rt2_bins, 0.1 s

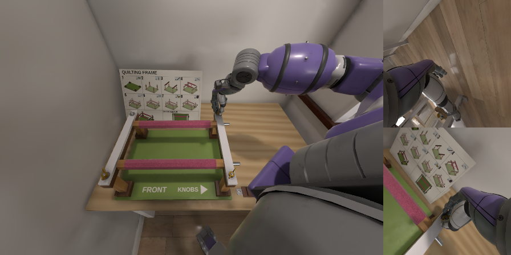R 379 -402 954, -18 7 -98, 91 -37 -19, 18, tips 14 30 125, 23 63 125, 7 64 125, -10 40 66. L -195 247 483, -65 -65 -40, 31 -70 64, 96, tips 15 12 123, 21 -106 124, 4 -106 125, -13 -107 122. Base. Head -40 50. Camera 139 -50 1326, 49 -42 -76, -64 -76 0

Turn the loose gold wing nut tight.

0 128 128 128 126 128 84 213 128 128 128 128 128 128 128 128 128 128 128 128 128 128 128 128 128 128 0 128 128 128 128 128 128 128 128 128 128 128 128 128 128 128 128 128
